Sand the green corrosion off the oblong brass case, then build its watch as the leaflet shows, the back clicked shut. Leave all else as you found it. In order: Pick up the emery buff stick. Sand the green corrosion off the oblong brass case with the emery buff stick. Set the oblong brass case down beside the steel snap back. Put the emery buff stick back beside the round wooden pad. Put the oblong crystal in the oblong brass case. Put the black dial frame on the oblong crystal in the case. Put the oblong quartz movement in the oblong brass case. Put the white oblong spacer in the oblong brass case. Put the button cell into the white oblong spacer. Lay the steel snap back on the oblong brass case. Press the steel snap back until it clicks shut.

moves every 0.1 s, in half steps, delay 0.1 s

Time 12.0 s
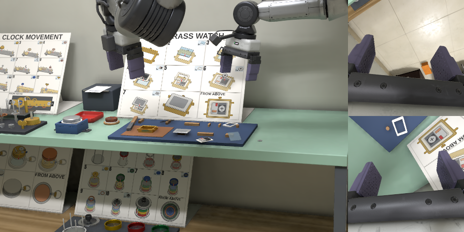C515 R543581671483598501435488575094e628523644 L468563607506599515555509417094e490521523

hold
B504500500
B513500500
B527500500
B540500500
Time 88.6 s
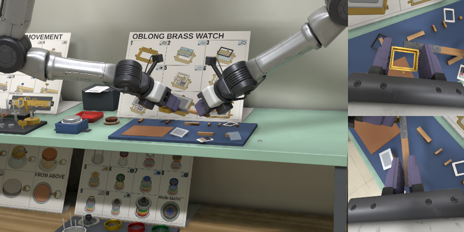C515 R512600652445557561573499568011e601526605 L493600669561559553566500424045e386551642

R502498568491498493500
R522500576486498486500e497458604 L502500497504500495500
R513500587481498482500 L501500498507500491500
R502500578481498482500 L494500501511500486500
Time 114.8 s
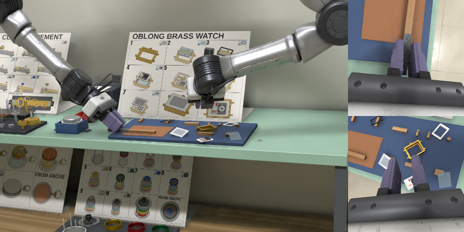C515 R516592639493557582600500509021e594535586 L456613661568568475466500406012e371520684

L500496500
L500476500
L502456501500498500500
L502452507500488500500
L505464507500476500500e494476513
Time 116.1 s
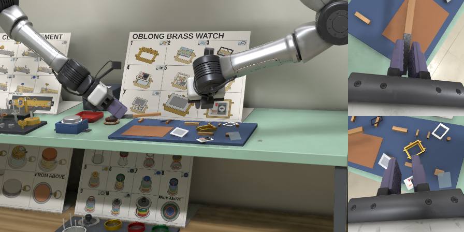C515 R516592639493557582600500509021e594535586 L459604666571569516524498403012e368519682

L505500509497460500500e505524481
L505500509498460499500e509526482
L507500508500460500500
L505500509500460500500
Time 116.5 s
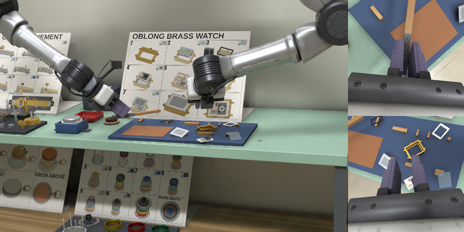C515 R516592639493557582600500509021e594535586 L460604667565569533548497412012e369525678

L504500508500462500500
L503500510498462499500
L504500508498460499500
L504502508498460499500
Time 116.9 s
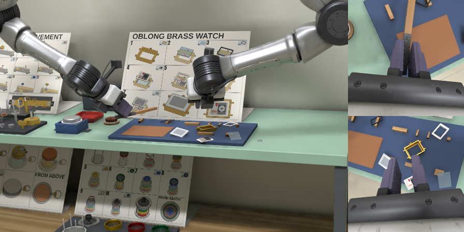C515 R516592639493557582600500509021e594535586 L460604669553569549570496429012e372530673

L503500505500460500500e522530479
L502500507500460500500
L504500508500460500500
L502500507498460499500
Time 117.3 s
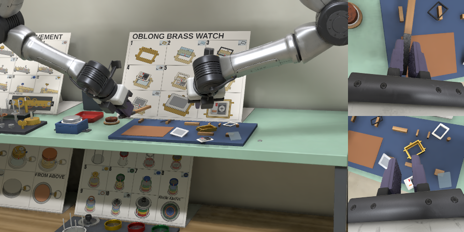C515 R516592639493557582600500509021e594535586 L461604671535569563589495456012e376536668

L503504505498460499500e529528477
L503510505500460500500
L503518505500464500500
L500526503498468499500
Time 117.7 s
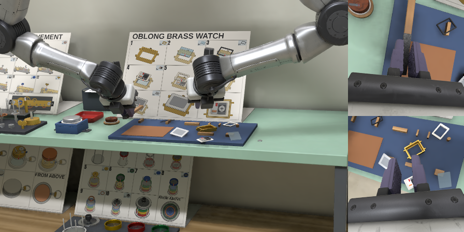C515 R516592639493557582600500509021e594535586 L462605672519570569598494480012e382543662

L500534503501478498500
L500536503e522514492
L500528500500498500500
L500516500
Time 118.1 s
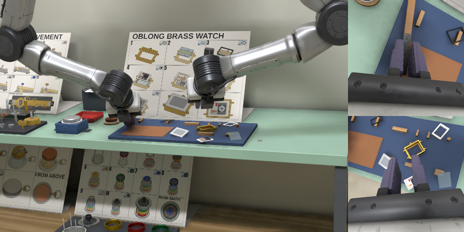C515 R516592638493557582600500509021e594535586 L462613673510569571599494492012e386546659

L500508500
hold
hold
L500500500
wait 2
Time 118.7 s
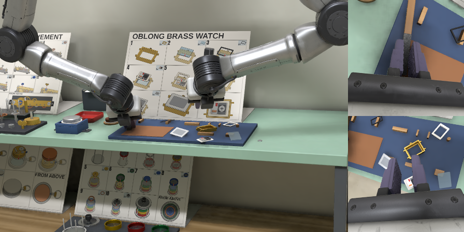C515 R516592639493557582600500509021e594535586 L462613672510570571600494492012e386546659

hold
R500500500500500500523 L500500500500500500510
hold
hold
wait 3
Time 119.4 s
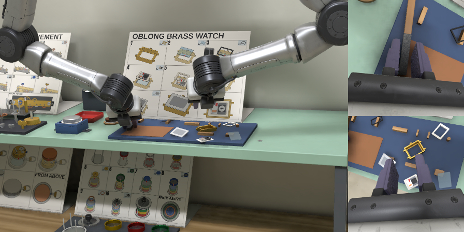C515 R516592639493557582600500509040e594535586 L462613672510570571600494492022e386546659

hold
hold
R503502500 L500492500
R510506497 L500472500
R519512495 L495452496502502501500
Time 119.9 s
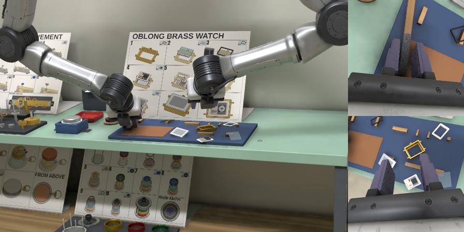C515 R516592638493557582600500509044e594535585 L462612672510570571599494492022e385545659

R528520494500498503500 L487440487504512501500e467478512
R536526493 L476438479507522501500e455470518
R543530491500496500500 L466446476510530503500
R546530490500496500500 L463454473512532501500
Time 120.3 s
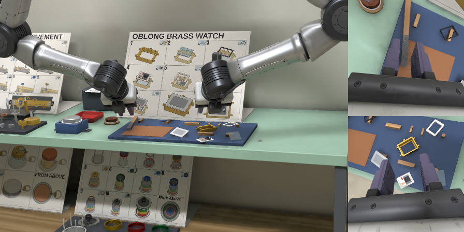C515 R523596637491557582600501510044e598531584 L459600669517567572598495482022e377540662

R549530490 L462458467512534501500
R546530490502498501500 L462460467513534500500
R539528490 L462460470513534500500
R532522492499498502500e512486501 L465464473510532500500e454454510
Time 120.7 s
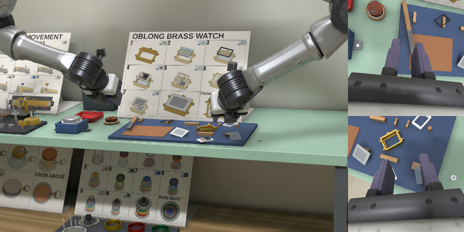C515 R532603635489556582599501512044e601527581 L450591663534561571591498458022e365531663

R524516496499498502500 L473472479508524499500
R517510498 L483482486506516499500
hold
R501500498
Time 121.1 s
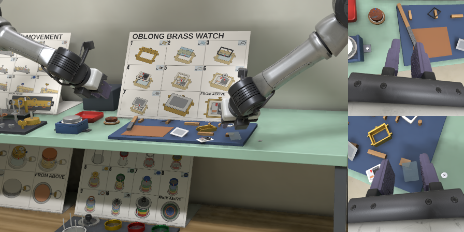C515 R537606634488557582599502513044e602526582 L445586659545558568583501445022e359525664

L502500501
hold
R499504502
R499512504
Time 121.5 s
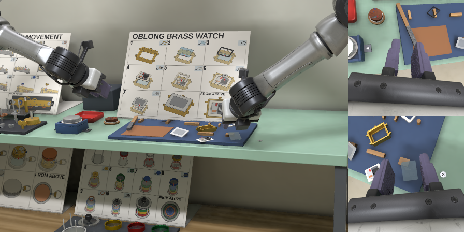C515 R537606634488557581599502513044e602526582 L445586659545558568583501445022e360525664

R498518509500498500500
R499522512
R500520510
R499518507
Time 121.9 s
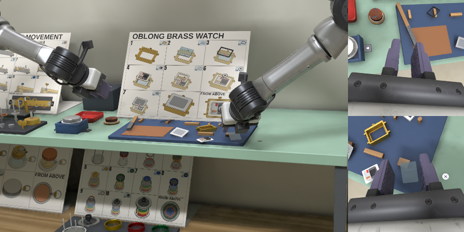C515 R537609636487557581599502514044e601528583 L445586659545558568583501445022e360526664

R499512504
hold
R500502500
hold
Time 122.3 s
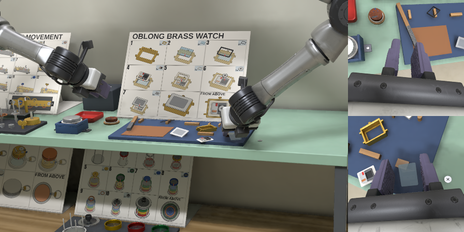C515 R537612637487557581599502514044e600529584 L445586659545558568583501445022e360526664

hold
R500500500500500500482
hold
hold
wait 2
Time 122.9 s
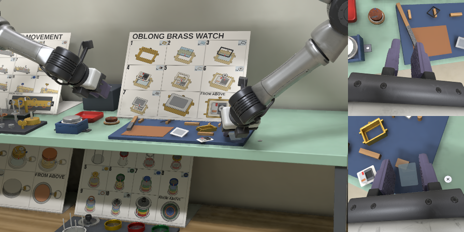C515 R536612637487557581599502514030e600529584 L445586659545558568583501445022e360526664

hold
R501492498
R501470498
R499456502500494500500 L500500500
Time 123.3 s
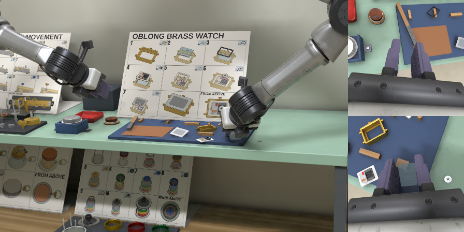C515 R537610636487557581599502514030e601528583 L445586659545558568583501445022e360526664

R495460509497482500500e529470512
R492474517496470499500
R491488521494464498500
R489496517494462498500
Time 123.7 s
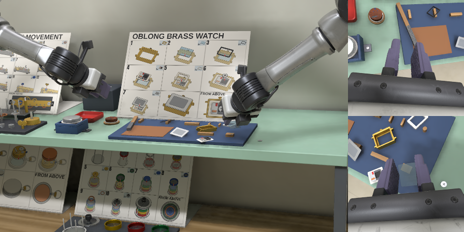C515 R535603639476559577596502528030e606522586 L445586659545558568583501445022e359526664

R488500519494460498500
R489502517494460495500
R491500518494460495500
R489500517495462496500
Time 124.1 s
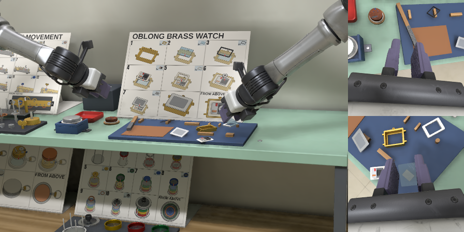C515 R533603642457563565584501554030e609518593 L445586659545558568583501445022e359526664

R489500517495462496500
R489502517495462493500
R490500515495460493500
R489500517497460495500
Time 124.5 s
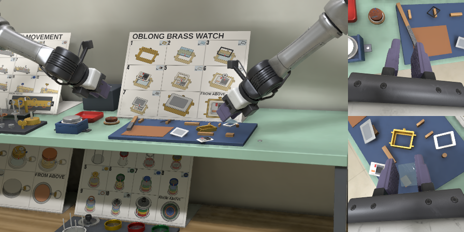C515 R531603646444567549566501575030e611514603 L445586659545558568583501445022e359526664

R490500515497462495500
R490502515495462493500
R490502515496460492500
R490500515498460493500
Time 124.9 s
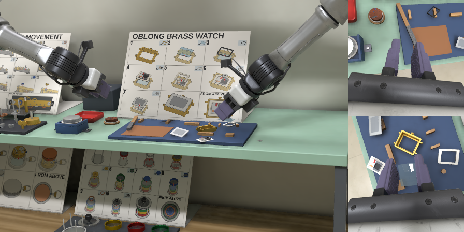C515 R529604649435570530542501591030e609509619 L445586659545558568583501445022e359526664

R492500514498462493500
R492502514498462493500
R492502517499460492500
R492500514501460493500
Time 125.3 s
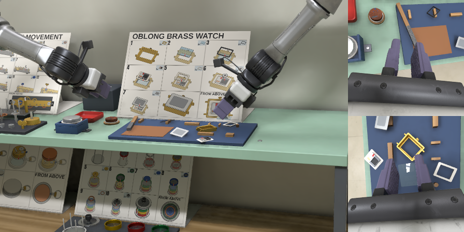C515 R527604652433574510515501599030e605505634 L445586659545558568583501445022e359526664

R492500514501462493500
R493502512501462493500e473490545
R492502514501462493500e476496534
R492504514501462493500e480504522
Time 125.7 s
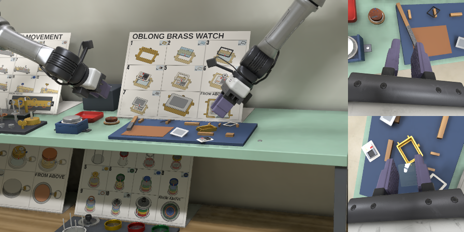C515 R525604655437577492487500599030e600502643 L445586659545558568583501445022e360525664

R493510512502462494500e479518514
R494516513502464494500e481524505
R495518509502472494500e482524504
R498514506501482496500
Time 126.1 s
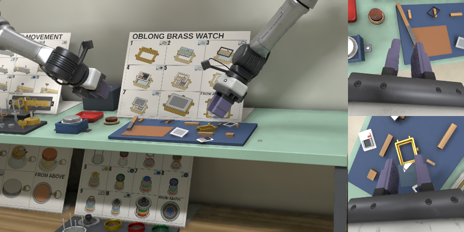C515 R524606658445580477461500592030e596506645 L445586659545558568583501445022e359526664

R499506504501492498500
hold
hold
R500500497
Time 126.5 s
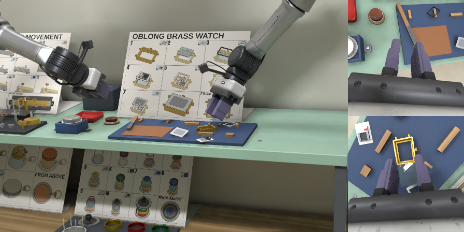C515 R524608658447581474456500590030e595507646 L445586659545558568583501445022e359526664

R495502496
R485506490499500502500e496518489
R474512485e494530482
R466514481e491532483
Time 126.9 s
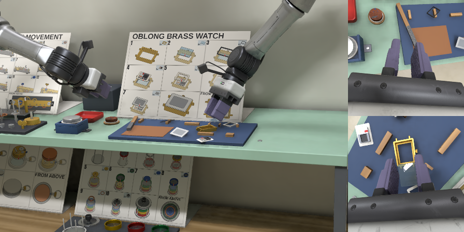C515 R522608657447580474456500590030e594510644 L445586659545558568583501445022e359525664

R467512484e489528489
R473510486499500502500e487522494
R480510490
hold
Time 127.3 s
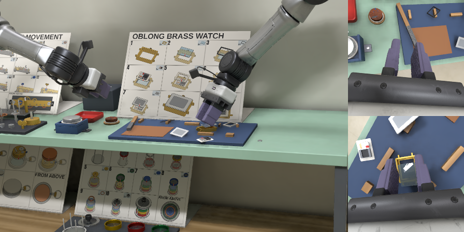C515 R516611654446580473456500590030e591515643 L445586659545558568583501445022e360525664

hold
hold
R500500500500500500524
hold
hold
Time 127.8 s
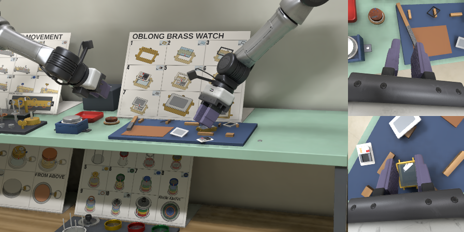C515 R515611653446580473456500590030e591515643 L445586659545558568583501445022e360525664

hold
hold
hold
hold
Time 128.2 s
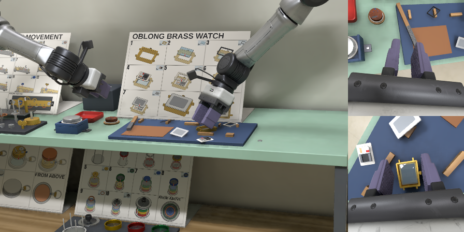C515 R515611653446580473456500590054e591515643 L445586659545558568583501445022e360525664

hold
R500490500
R500468500
R496456505500506500500
R489468514500520503500
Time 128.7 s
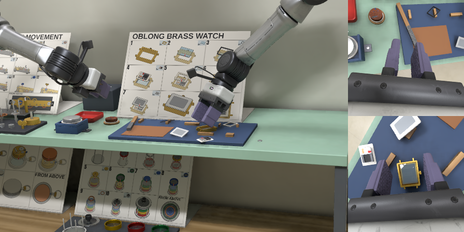C515 R515607653446580474456500590054e593511644 L445586659545558568583501445022e359525664

R480486520499532504500
R477496520498538506500e504512485
R476498524499538504500e504516482
R479500524500538503500e502516484
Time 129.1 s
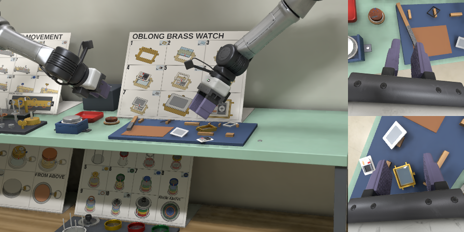C515 R511604658439578486478500598054e594513641 L445586659545558568583501445022e360526664

R479500524499538504500e502520478
R479500524499538504500e502528466
R480500522499538504500
R477498523502538504500
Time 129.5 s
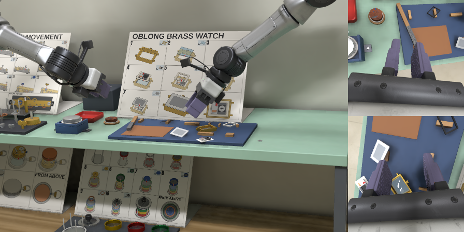C515 R506604663435576505508500600054e594518635 L445586659545558568583501445022e360525664

R479500524502538504500e494562424
R481500524500538503500e487568413
R481500524500538503500e477570410
R481500524502538504500e464568410
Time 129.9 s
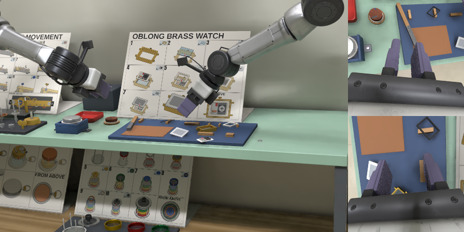C515 R501604668437574523535500594054e591531619 L445586659545558568583501445022e359526664

R481500524502540504500e453566412
R480500522502540504500e443564411
R480500522505538504500e428564410
R480500522505538504500e411562407
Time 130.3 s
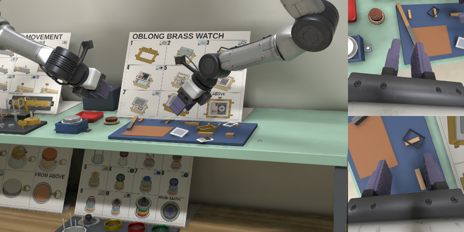C515 R498604673443572538556501583054e580544601 L445586659545558568583501445022e359526664

R480500522503538502500e395558407
R481500521503540502500e382550414
R481500521503540502500e373540423
R481500521503538502500e365530432
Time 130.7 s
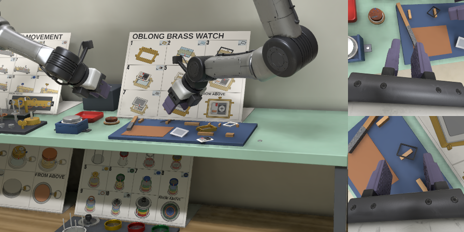C515 R494604678456570556579501561054e557555584 L445586659545558568583501445022e360525664

R481502521504538501500e359520443
R481508521504538501500e357510456
R482514519503534500500e364500469
R485514516503528500500e390494482
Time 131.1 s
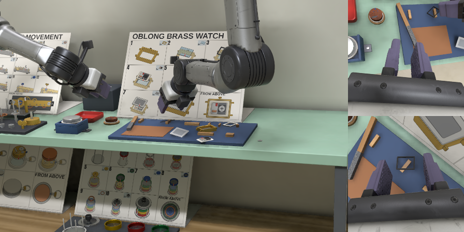C515 R491605682470568567591500541054e530557575 L445586659545558568583501445022e359526664

R490510510502518501500e423492491
R495504503502508501500e462494496
Re486498499
R499500502
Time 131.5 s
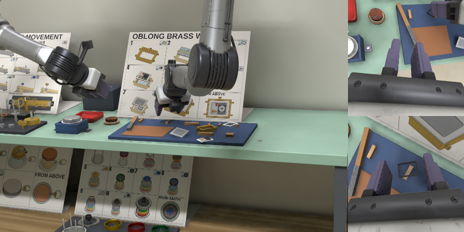C515 R490607683477567570595500531054e520556574 L445586659545558568583501445022e359525664

R497500500
R497502500
R498510503
R497518508498498499500
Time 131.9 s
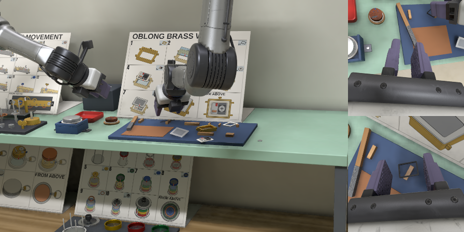C515 R489607683477567570595500531054e519556574 L445586659545558568583501445022e359526664

R495522509500496500500e496502515
R497520508500496500500e493500512
R496518505e490500510
R498512503500498500500e491500505
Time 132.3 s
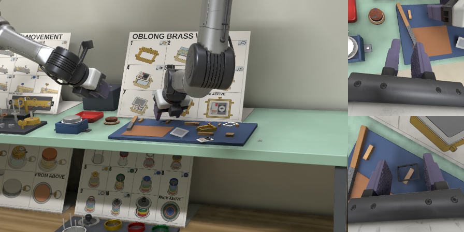C515 R489612685476568570594500533054e518556577 L445586659545558568583501445022e359525664

hold
hold
hold
R500500500500500500482
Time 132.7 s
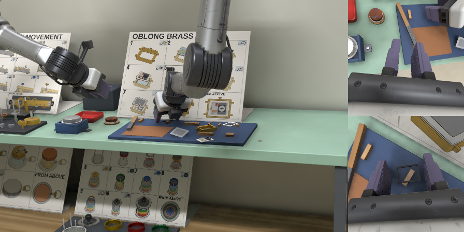C515 R488613685475568569594500534054e517556577 L445586659545558568583501445022e359526664

hold
hold
hold
hold
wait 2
